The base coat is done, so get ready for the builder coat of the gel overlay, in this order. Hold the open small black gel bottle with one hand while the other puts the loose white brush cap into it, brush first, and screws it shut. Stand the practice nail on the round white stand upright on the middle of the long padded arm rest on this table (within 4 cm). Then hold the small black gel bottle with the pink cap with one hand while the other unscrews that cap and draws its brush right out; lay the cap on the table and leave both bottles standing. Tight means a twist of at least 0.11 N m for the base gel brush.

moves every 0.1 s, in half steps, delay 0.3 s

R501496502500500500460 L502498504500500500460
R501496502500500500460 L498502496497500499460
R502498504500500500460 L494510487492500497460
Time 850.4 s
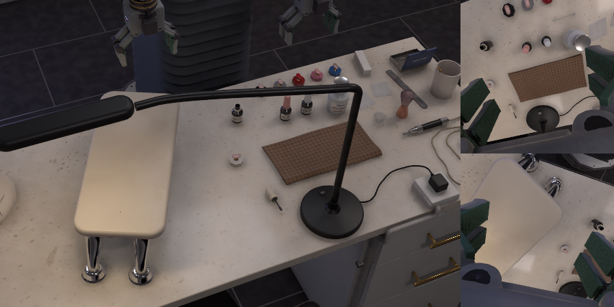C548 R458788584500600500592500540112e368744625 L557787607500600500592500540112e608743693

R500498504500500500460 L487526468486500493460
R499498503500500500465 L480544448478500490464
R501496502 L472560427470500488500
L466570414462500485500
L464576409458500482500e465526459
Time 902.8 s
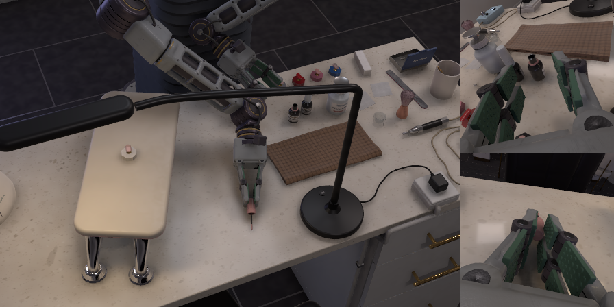C548 R524851528504534406400500496012e442776611 L537839613576539449444500417048e570757663

hold
hold
hold
hold
hold
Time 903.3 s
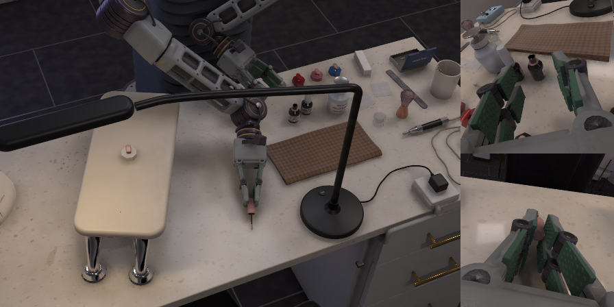C548 R524851528504534406400500496012e442776611 L537839613576539449444500417048e570757663

hold
hold
hold
hold
hold
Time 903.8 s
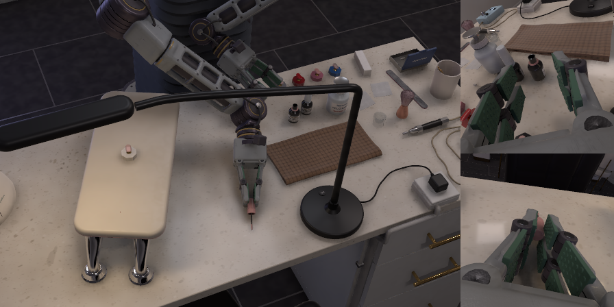C548 R524851528504534406400500496012e442776611 L537839613576539449444500417048e570757663

hold
hold
hold
hold
hold
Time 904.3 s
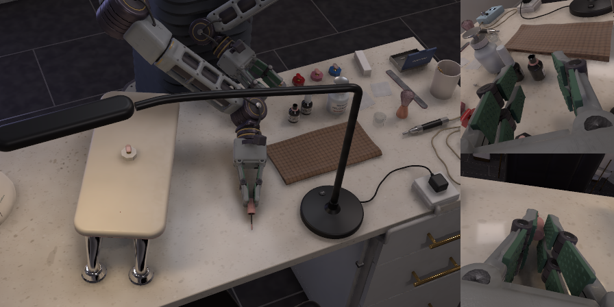C548 R524851528504534406400500496012e442776611 L537839613576539449444500417048e570757663

hold
hold
hold
hold
hold
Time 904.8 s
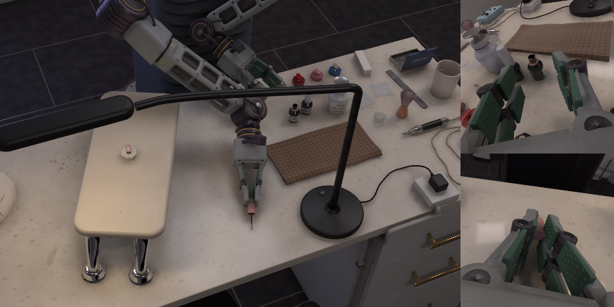C548 R524851528504534406400500496012e442776611 L537839613576539449444500417048e570757663

hold
hold
hold
hold
hold
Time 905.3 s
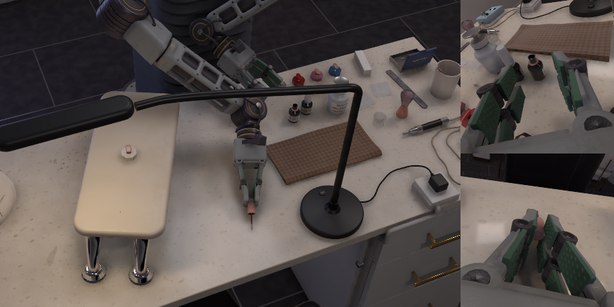C548 R524851528504534406400500496012e442776611 L537839613576539449444500417048e570757663

hold
hold
hold
hold
hold
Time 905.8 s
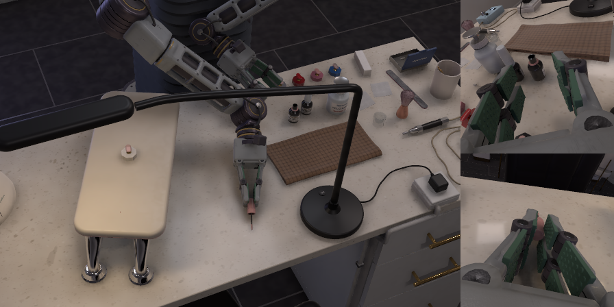C548 R524851528504534406400500496012e442776611 L537839613576539449444500417048e570757663

hold
hold
hold
hold
hold
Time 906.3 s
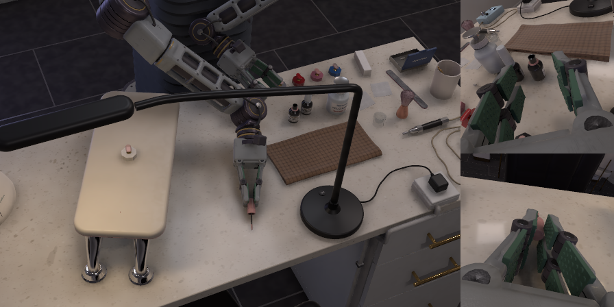C548 R524851528504534406400500496012e442776611 L537839613576539449444500417048e570757663

hold
hold
hold
hold
hold
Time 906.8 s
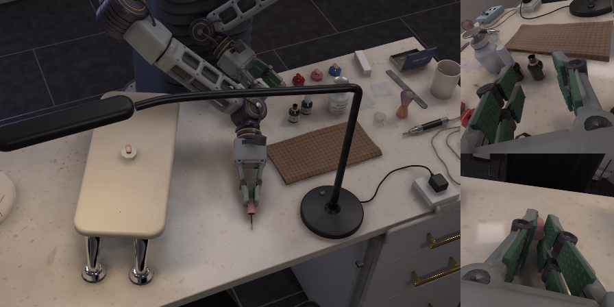C548 R524851528504534406400500496012e442776611 L537839613576539449444500417048e570757663

hold
hold
hold
hold
hold
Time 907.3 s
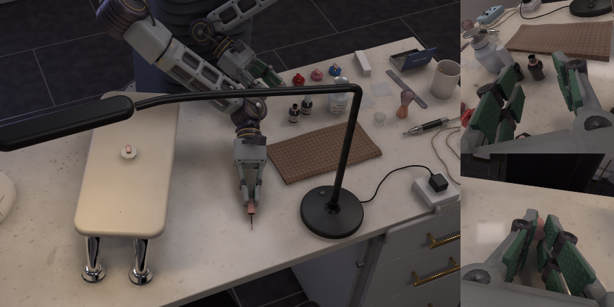C548 R524851528504534406400500496012e442776611 L537839613576539449444500417048e570757663

hold
hold
hold
hold
hold
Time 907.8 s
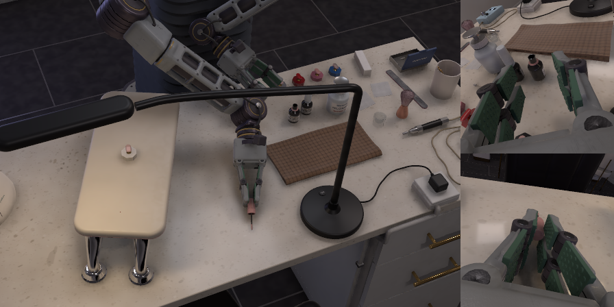C548 R524851528504534406400500496012e442776611 L537839613576539449444500417048e570757663

hold
hold
hold
hold
hold
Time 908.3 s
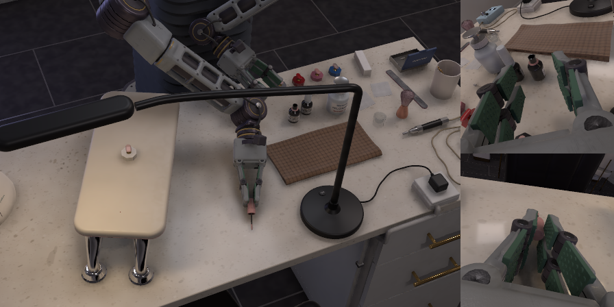C548 R524851528504534406400500496012e442776611 L537839613576539449444500417048e570757663

hold
hold
R499498503500500500511
hold
hold
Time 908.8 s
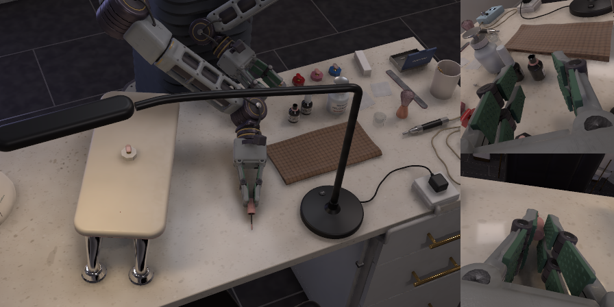C548 R524851528504534406400500496012e442776611 L537839613576539449444500417048e570757663

R498498501
R499498503500500500517
R499496503
R497492508
R497484512
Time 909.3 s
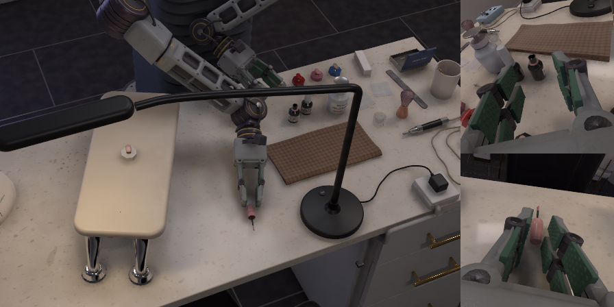C548 R524851528504534406400500496024e442776611 L537839613576539449444500417048e570757663

R500470518
R500452524
R499432527
R498416525
R499414521e481450491
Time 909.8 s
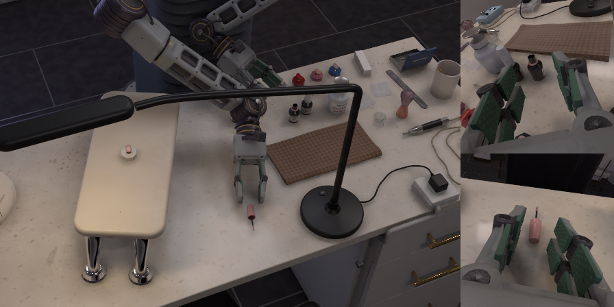C548 R523849530504534406400500496040e441774610 L536839612576539449444500417048e570757663

R500424518
R501442513
R502468508
R501484502
hold
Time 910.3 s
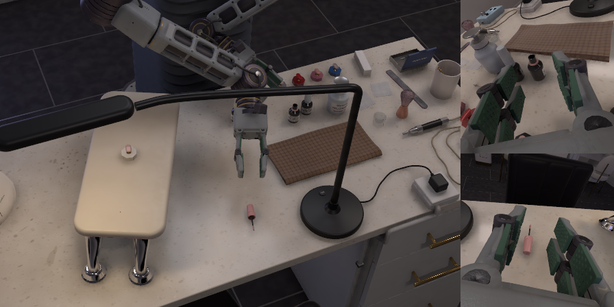C548 R523831536504534406400501496040e434763607 L537839613576539449444500417048e570757663

R499494503
hold
hold
R501496502
hold
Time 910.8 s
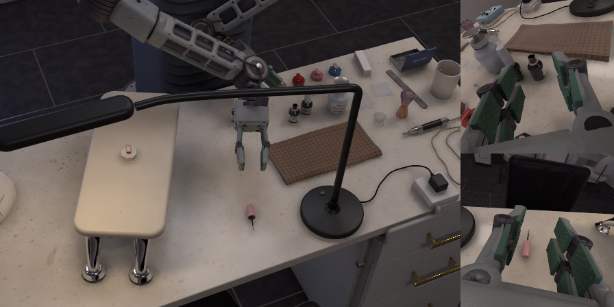C548 R523827536504534406400500496040e433761607 L537839612576539449444500417048e570757663

hold
R501496502
hold
hold
R502496504
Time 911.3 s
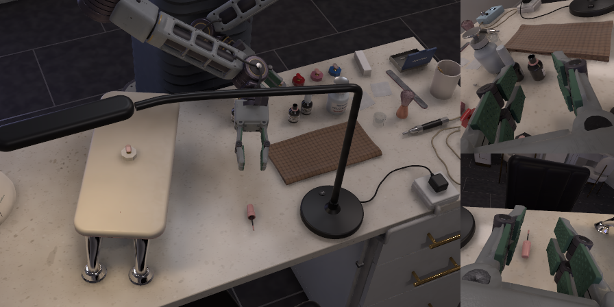C548 R523827536504534406400500496040e433761607 L537839613576539449444500417048e570757663

hold
hold
hold
hold
hold
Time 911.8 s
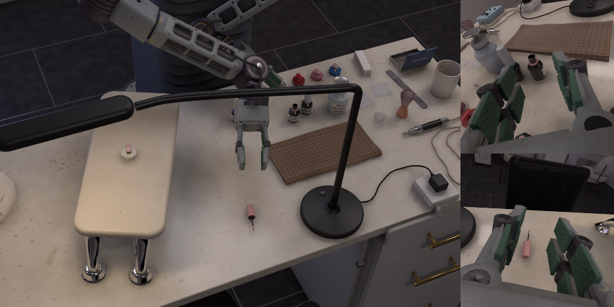C548 R524826536504534406400500496040e433761607 L537839613576539449444500417048e570757663

hold
hold
hold
hold
hold
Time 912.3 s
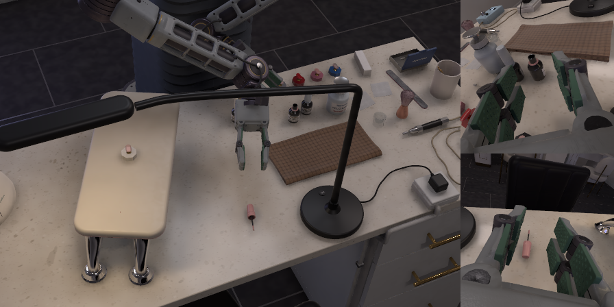C548 R524826536504534406400500496040e433761607 L537839613576539449444500417048e570757663

hold
hold
hold
hold
hold
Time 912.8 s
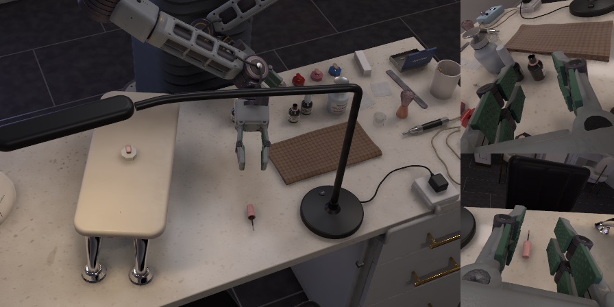C548 R524826536504534406400500496040e433761607 L537839613576539449444500417048e570757663

hold
hold
hold
hold
hold
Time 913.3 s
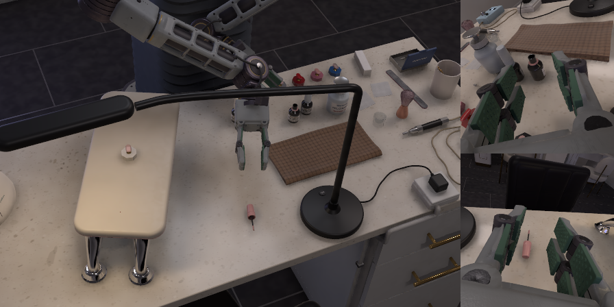C548 R524826536504534406400500496040e433761607 L537839613576539449444500417048e570757663

hold
hold
hold
hold
hold
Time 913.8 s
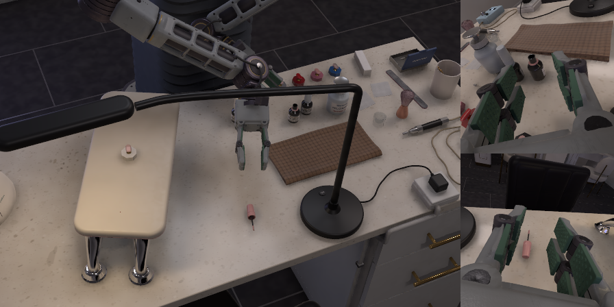C548 R524826536504534406400500496040e433761607 L537839613576539449444500417048e570757663

hold
hold
hold
hold
hold
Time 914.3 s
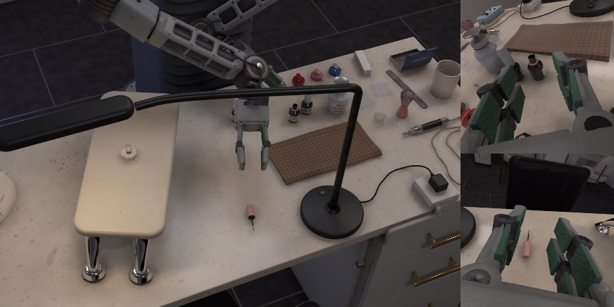C548 R524826536504534406400500496040e433761607 L537839613576539449444500417048e570757663

done
